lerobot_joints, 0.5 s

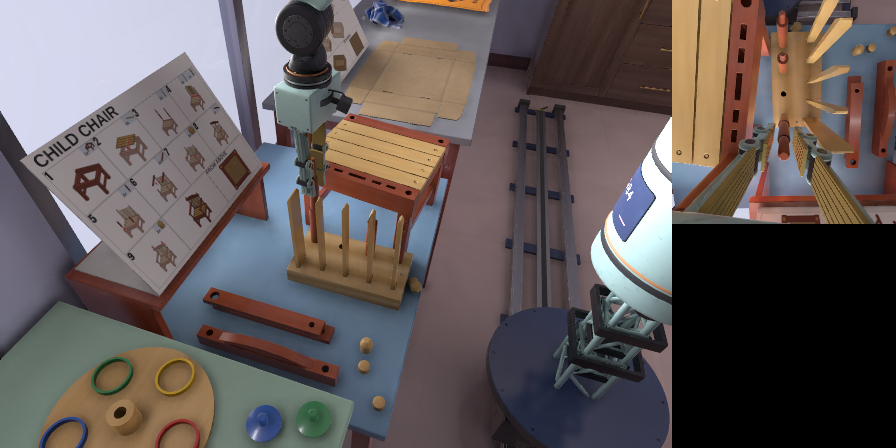R joints -7 52 107 0 21 15, 774 91 233, -1 0 -100, 14 99 0, 33. Torso joints 226. Base. Camera 479 778 819, 24 -68 -70, -94 -33 0
{"j1.pos": -6.9, "j2.pos": 52.4, "j3.pos": 106.8, "j4.pos": 0.0, "j5.pos": 21.1, "j6.pos": 15.3, "grip.pos": 19, "t1.pos": 226.0, "forward.pos": 0.0, "left.pos": 0.0, "turn_left.pos": 0.0}

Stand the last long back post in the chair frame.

{"j1.pos": -6.9, "j2.pos": 52.5, "j3.pos": 107.0, "j4.pos": 0.0, "j5.pos": 20.7, "j6.pos": 15.3, "grip.pos": 5, "t1.pos": 226.1, "forward.pos": 0.0, "left.pos": 0.0, "turn_left.pos": 0.0}
